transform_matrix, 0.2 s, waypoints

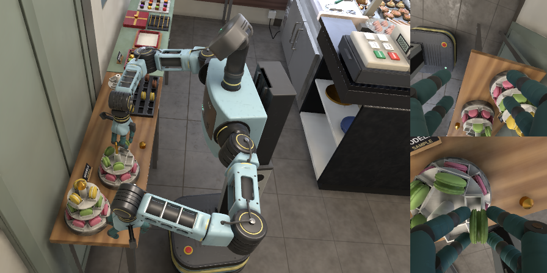R 427 -52 148, -1 -1 -100, -48 -88 1, 17, tips 19 -16 131, 19 17 131, -19 17 131, -19 -17 132. L 411 375 241, 2 -20 -98, 99 11 0, 63, tips 19 40 131, 19 -40 131, -19 -40 131, -19 40 131. Base. Camera 378 896 1203, -19 -66 -73, -98 16 11
right matrix: 0.876 -0.482 -0.007 0.427 -0.482 -0.876 -0.012 -0.052 0.000 0.014 -1.000 0.148; gripper: 0.017; thumb: 0.019 -0.016 0.131; index: 0.019 0.017 0.131; middle: -0.019 0.017 0.131; ring: -0.019 -0.017 0.132
left matrix: -0.110 0.994 0.024 0.411 0.972 0.113 -0.204 0.375 -0.206 0.001 -0.979 0.241; gripper: 0.063; thumb: 0.019 0.040 0.131; index: 0.019 -0.040 0.131; middle: -0.019 -0.040 0.131; ring: -0.019 0.040 0.131
base: 0.000 0.000 0.000

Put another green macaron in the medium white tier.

right matrix: 0.873 -0.487 0.001 0.431 -0.487 -0.873 -0.003 -0.045 0.002 0.003 -1.000 0.146; gripper: 0.002; thumb: 0.018 -0.014 0.130; index: 0.019 0.013 0.130; middle: -0.019 0.012 0.130; ring: -0.019 -0.011 0.130
left matrix: -0.103 0.994 0.022 0.411 0.973 0.106 -0.204 0.373 -0.205 0.000 -0.979 0.241
